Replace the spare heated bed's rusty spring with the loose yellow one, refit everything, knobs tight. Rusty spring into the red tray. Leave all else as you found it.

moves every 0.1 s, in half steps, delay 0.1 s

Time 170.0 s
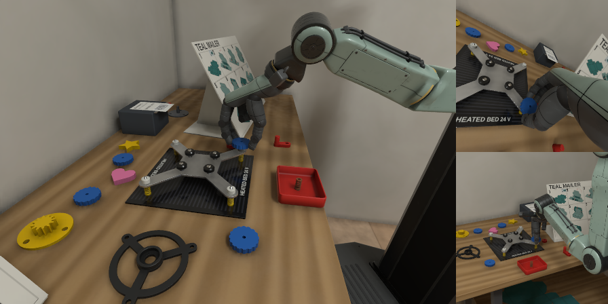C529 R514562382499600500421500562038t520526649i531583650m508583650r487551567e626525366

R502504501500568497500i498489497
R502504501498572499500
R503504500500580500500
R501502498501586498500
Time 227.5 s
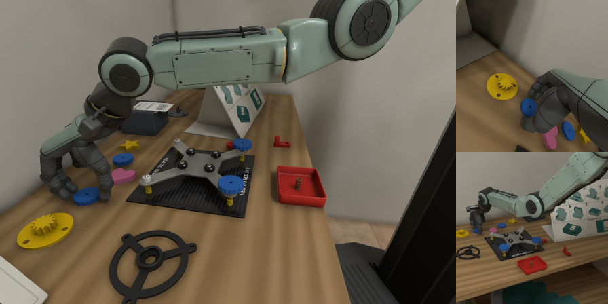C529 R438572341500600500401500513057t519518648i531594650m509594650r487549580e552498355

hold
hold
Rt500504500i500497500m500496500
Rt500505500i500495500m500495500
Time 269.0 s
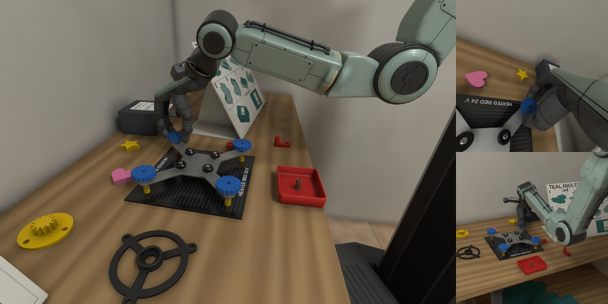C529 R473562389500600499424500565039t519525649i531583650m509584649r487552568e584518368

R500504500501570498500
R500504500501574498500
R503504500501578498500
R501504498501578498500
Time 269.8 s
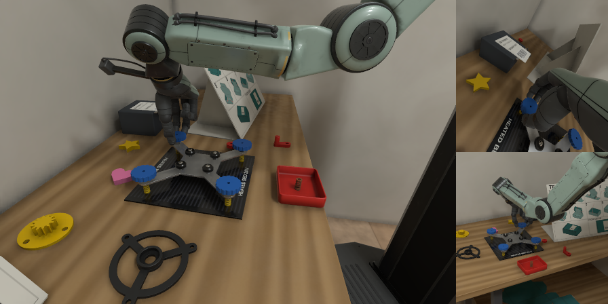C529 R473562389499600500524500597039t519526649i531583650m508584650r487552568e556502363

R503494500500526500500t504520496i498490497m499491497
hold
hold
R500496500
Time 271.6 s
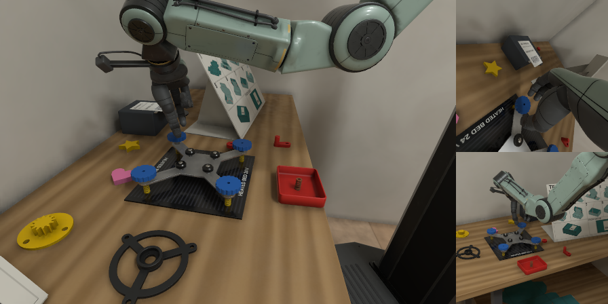C529 R474556388520598498483505598052t520521649i531592650m508591650r487551574e558504363

R506494492489442467500i500499500r500498504
R505500493493458475500
R501506498
R500510500r500500501
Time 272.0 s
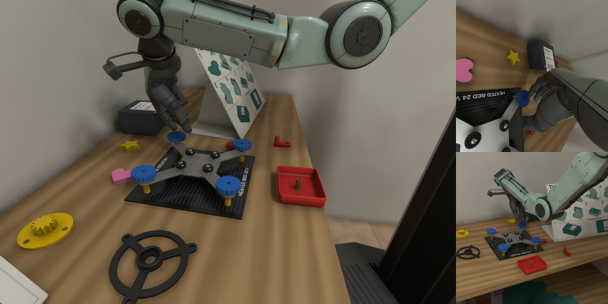C529 R476555387543590505448520583052t520520649i531591650m508591650r487548579e556502364

R500508500
R507508500500500500500i500501500
R515508503
R522508503
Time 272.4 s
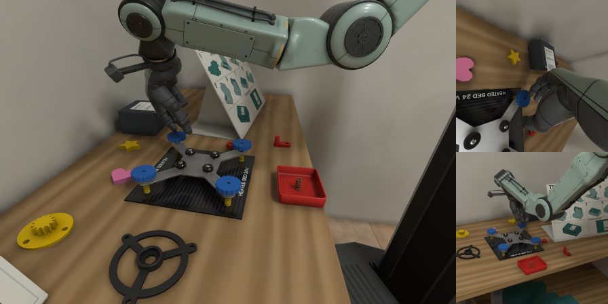C529 R477555387543590506447520582051t520520649i530591650m508591650r487548580e557503364

R524508500i501501500
R525508493
R522508486i501502500
R516508482
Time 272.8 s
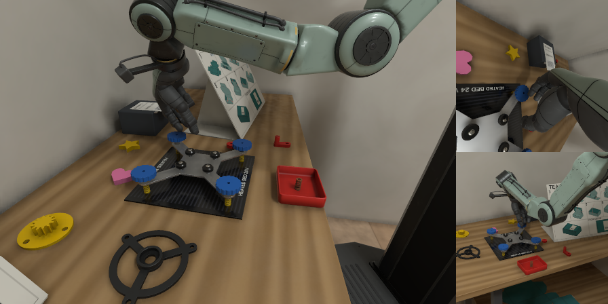C529 R480556387542590506447520582052t520520649i531591650m508591650r487548580e561506364

R509508477
R506508482i501500500
hold
hold
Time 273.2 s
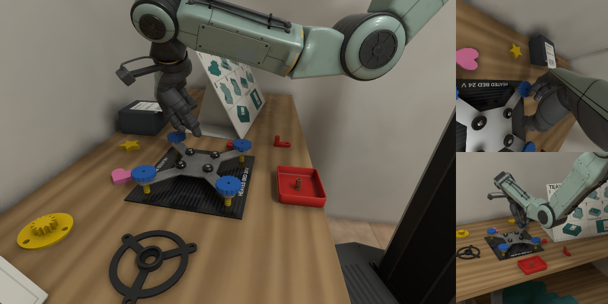C529 R482556384542590506447519582052t520520649i530592650m508591650r487548580e562507362

Ri501499501
hold
R499508492
R496508482
R492508480
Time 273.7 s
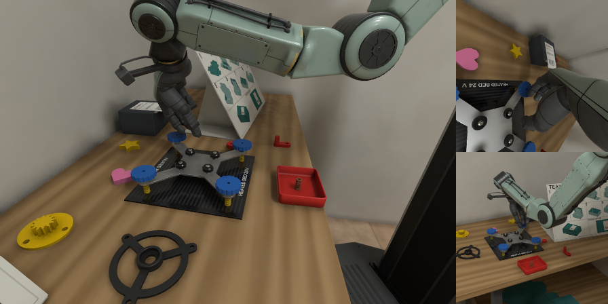C529 R482556383543590506447520582052t520520649i530591650m508591650r487548580e562507362

R487508484
R481508489i502500500
R479508495i502501500
R480508501
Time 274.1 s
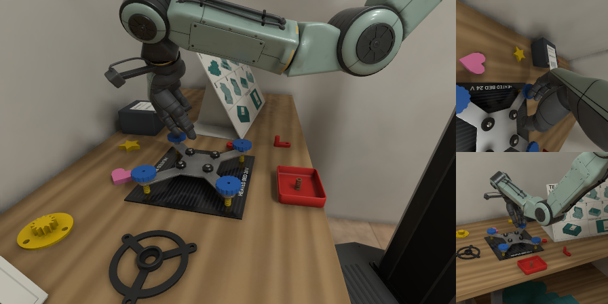C529 R479556380543590506447520583051t520520649i530590650m508591650r487548580e559504361

R481508506
R483508510
R487506515i502504501
R493506520i502505501
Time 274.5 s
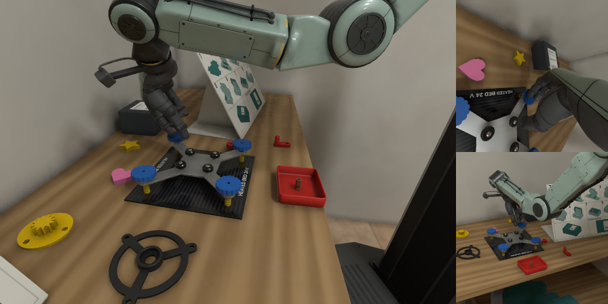C529 R475556382543590506447520583050t520520649i530588650m508591650r487548580e555501361

R499506522i502507501
R507506522i502508501
R513506519i501509501
R518508516i501509501
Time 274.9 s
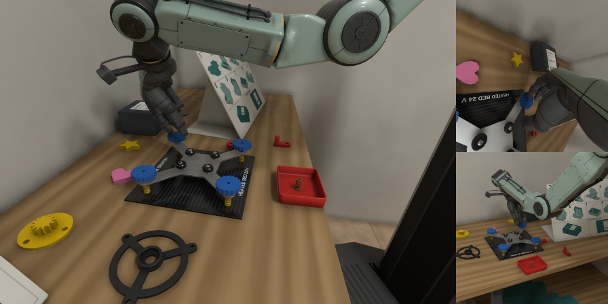C529 R474556385543590506447520582050t520520649i531587650m508591650r487548580e555501363

R524508512
R527510504i500507500
R526510499
R523510492
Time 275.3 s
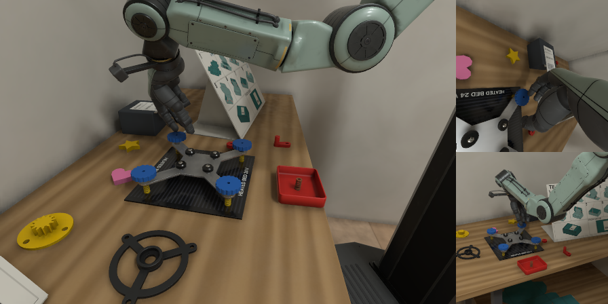C529 R478556388542591506446520582052t520520649i532593650m508591650r487548580e559504364

R520510485i500503501
R516510482i500500501
R509510477i501498501
R503512475i501495500
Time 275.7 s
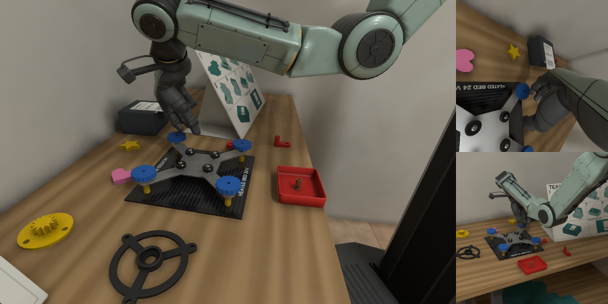C529 R482555386542591506447519582055t520520649i530599650m508591650r487548580e562507363

R496510475i502493500
R487510476i503494500
R481508482i503497500
R481508489i503499500
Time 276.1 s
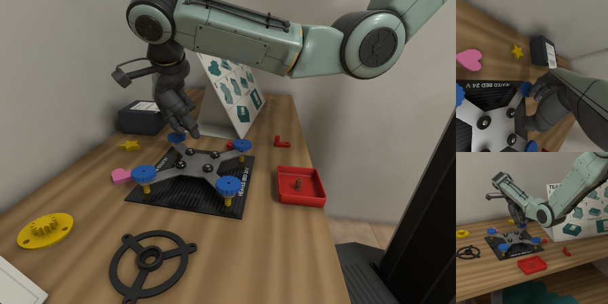C529 R481556381543590506447519583052t519520649i530591650m508591650r487548580e561506361

R482508494
R481508499
R479508505
R482506512
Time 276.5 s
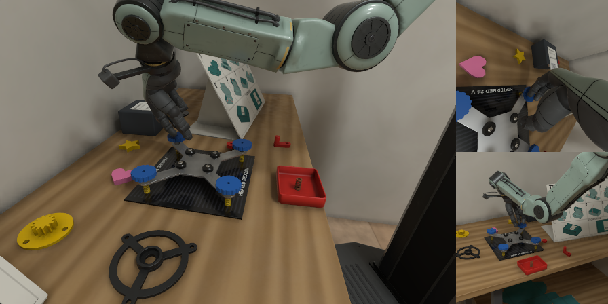C529 R477556380543590506447520583050t519520649i531589650m508591650r487548580e557503361

R488506516i502503501
R495506521i502505501
R502506521i501507501
R508506520i501509501
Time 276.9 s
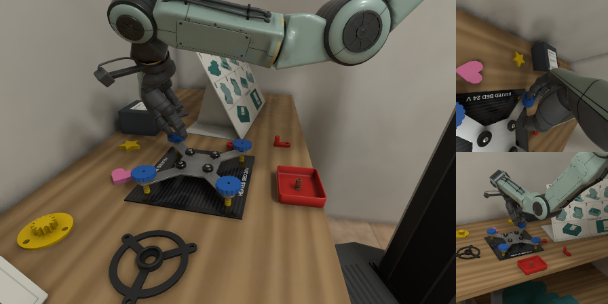C529 R474556383543590506447520582049t520521649i532585649m508591650r487548580e554501362

R515508520i500509501
R520508517
R525508510i500507501
R525508503
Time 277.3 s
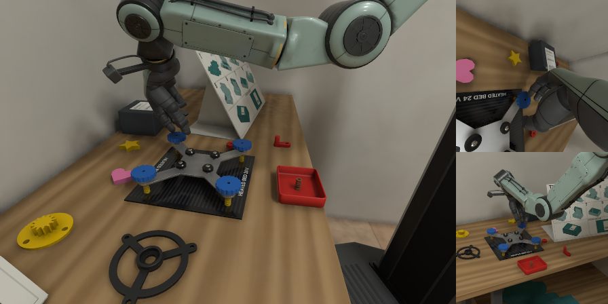C529 R476556387542590506447520582051t520521649i532591650m508591650r487548580e557503364

R527510497i500505500
R524510490
R520510485i500502500
R514510480i500499500
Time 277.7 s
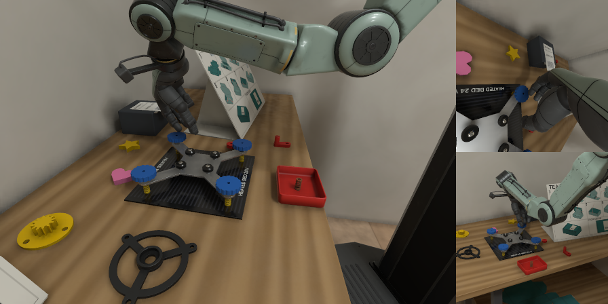C529 R481556387542591506447519582054t520521649i531596650m508591650r487548580e561506364

R509510477
R501510474i501495500
R494510474i502494501
R486508478i502496501
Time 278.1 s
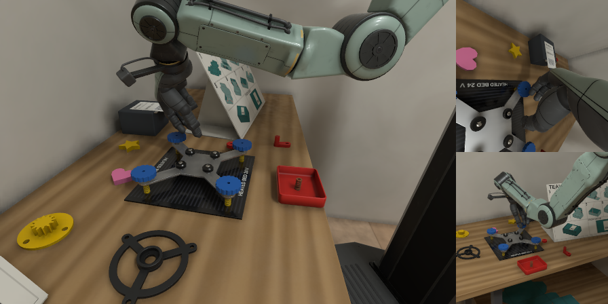C529 R483556383543590506447519583053t519521649i529595650m508591650r487548580e562507362

R482506484i503498501
R480508491
R481508496i503500500
R480508501i503501500
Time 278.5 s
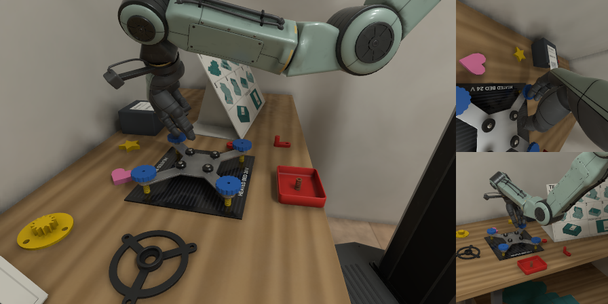C529 R479556380543590506447520583051t519520649i530589650m508591650r487548580e559504361

R481508506i503502500
R485508511i502503500
R488508516i502505500
R493506520
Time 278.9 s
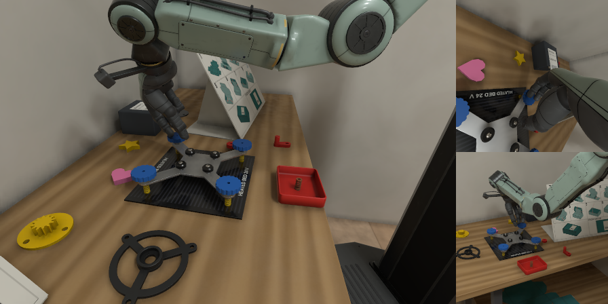C529 R475556381543590506447520583050t519521649i531587650m508591650r487548580e555501361

R501506523i502508501
R509506521i501509501
R516506519i501509501
R521508515i500508501
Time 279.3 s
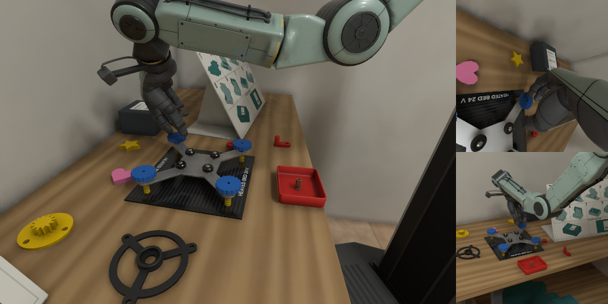C529 R474556386543590506447520582050t520521649i532589649m508591650r487548580e555501363

R523508509
R525508503i499506501
R525510496
R523510489i500503501
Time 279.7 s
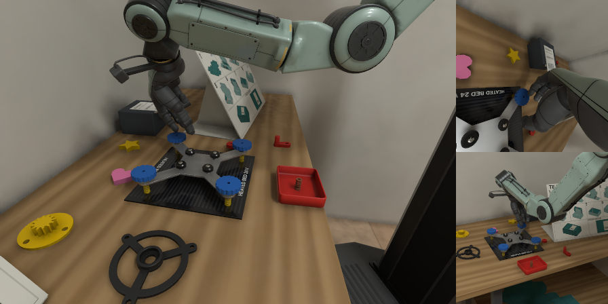C529 R478556388542591506447520582053t520521649i531593650m508591650r487548580e559505364

R520510485
R514510480i501499501
R507512476i501497500
R501512474i502495500
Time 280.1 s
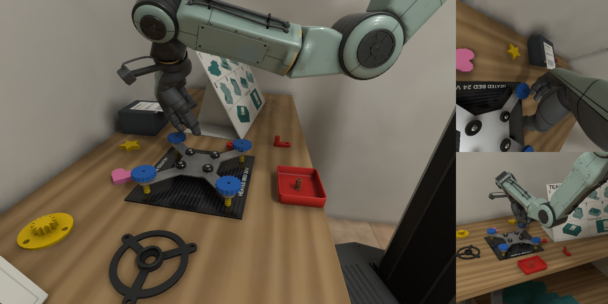C529 R482556386542591506447519583055t520521649i529598651m508591650r487548580e562507363

R494510474i502493499
R491502479i503495500
R495490489i503498500
R496486502492484504500
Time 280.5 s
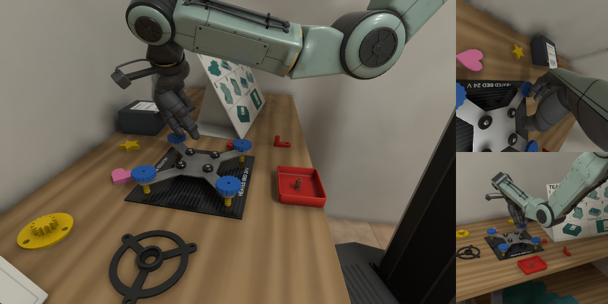C529 R481556381543590506447519583052t519520649i530592650m508591650r487548580e561506361

R492492511488462514500i500500499
R490500517484444523500i499501500
R488504521480432528500
R487504522480430528500
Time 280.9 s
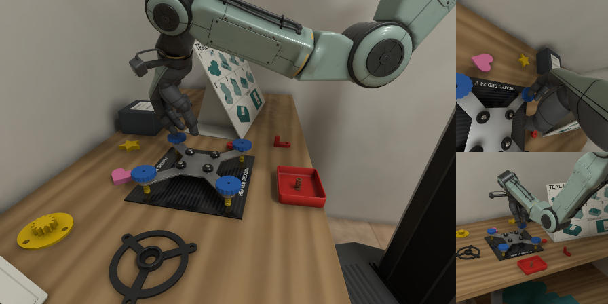C529 R479555383533594508426520564051t519520649i531591650m508591650r487548580e569511364

R484504523480434528500
R485506521481436526500
R488506521483440524500
R490502517485454521500
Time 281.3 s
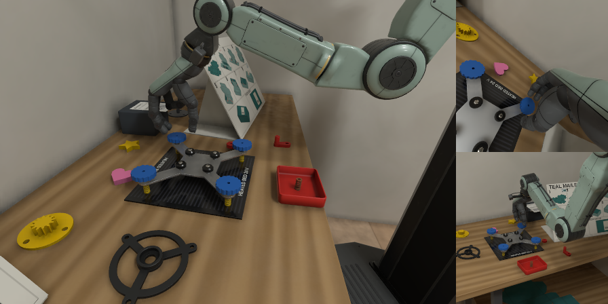C529 R475556387513599506403511523052t519520649i531591650m508591650r487548580e582517371

R495502511491478513500
hold
R500502500500500500500
hold
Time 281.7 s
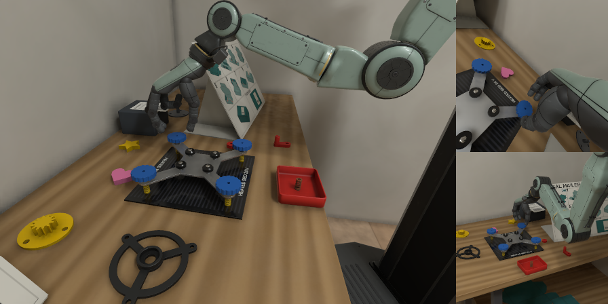C529 R473556389500600500400500495052t519520649i531591650m508591650r487548580e584518375

hold
R501508498
R501518498
R501528498
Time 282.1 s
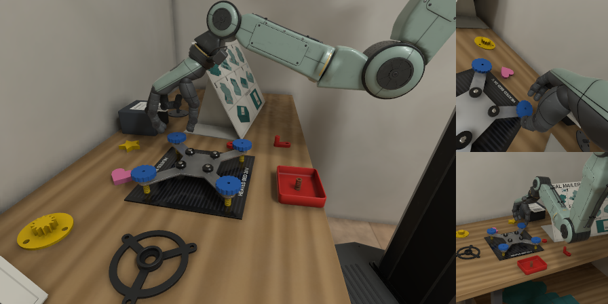C529 R473557389500600500400500495052t519520649i531591650m508591650r487548580e584518375

R500528500
R500518500
hold
hold
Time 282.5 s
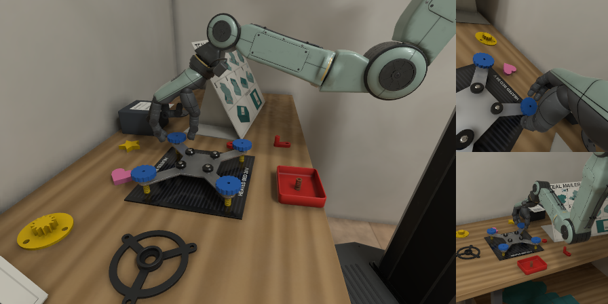C529 R473562389500600500400500495052t519520649i531591650m508591650r487548580e585518375

hold
Rt500504500i500496500m500496500
R500500500500502500500t500505500i500494500m500495500
R500500500500504500500t500505500i500494500m500495500
R500500500500512500500t500505500i500496500m501496500
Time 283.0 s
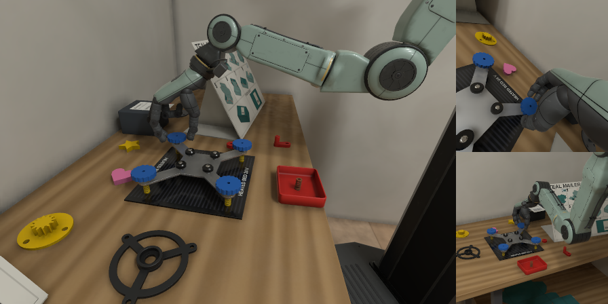C529 R473562389500600500400500496046t520523649i531588650m508588650r487548580e585518375

R500500500500532500500t500504499m500498499r500500499
R500500500500550500500t501511498i499495499m500495498r500500497
R500500500500558500500t502518496i499492498m500492497r500500496
R498500499500560500500t502519496i499491498
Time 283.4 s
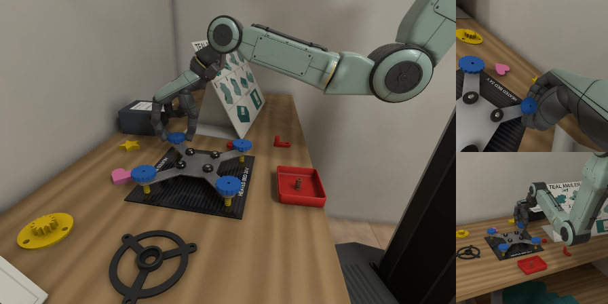C529 R473562389500600500402500518041t519525649i531585650m508586650r487548579e587519372

R498500499502560501500t502520496i499489498m500490498r500500496
R498500499503560500500
R498500499501562498500t502519496i498490498r500500497
R500500500500566500500t502517496i498492498m499492497r500501497
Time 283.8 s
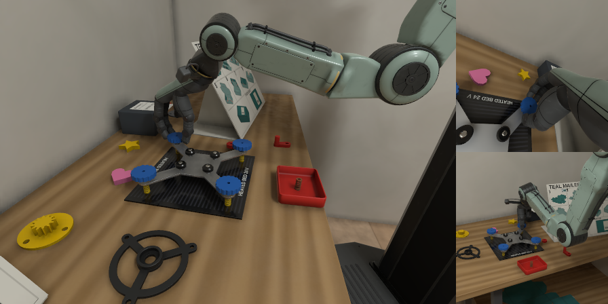C529 R473562389500600500420500560039t519526649i531584650m508585650r487549574e585518368

R500500500500568500500t502514497i499493498m500494498r500501497
R498500499500570497500t501512498i499494499m500495499r500501497
R498500499500574497500t501512498m500496499r500501497
R498500499501578498500t501513498m500495499
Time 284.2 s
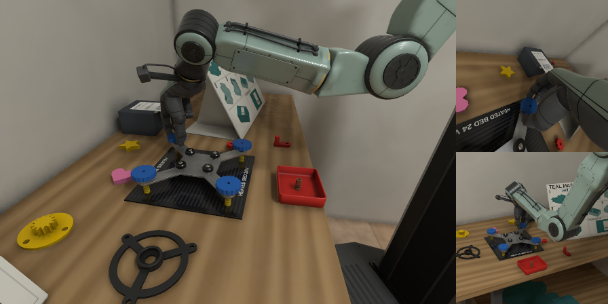C529 R473563389499600500454500589040t520526649i531584650m508584650r487549571e575514365

R498500499501578498500t501512498m500495498r500501498
R500500500500572497500
R500500500498566499500t502511498i499495498r499501499
R500500500498562499500i499495499m500495499
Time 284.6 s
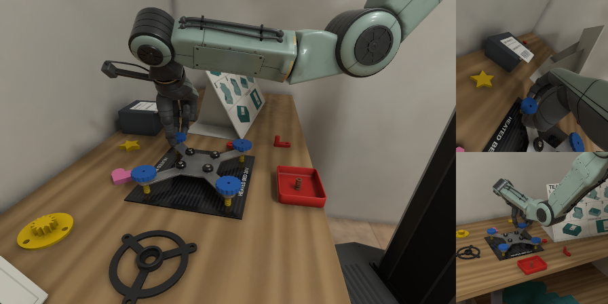C529 R473563389499600500517500599040t519526649i531585650m508585650r487551568e558504362

R500498500498540499500t502512498i499494499
R500498500500516497500t502516497i499492498m500493498
Rt502517497i499491498m500492498
R500500500498500499500t502516497
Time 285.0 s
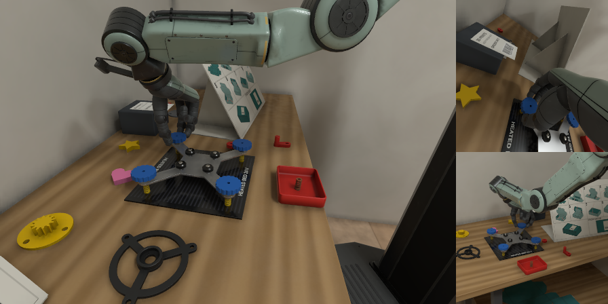C529 R473563389500600501546500589040t519526649i531585650m508585650r486551567e548495363

Rt502513498i499493499m500494498
Rt501505499i500498499m500498499
R500500500500498500500t500499500i500501500m500501500
R500500500500494500500
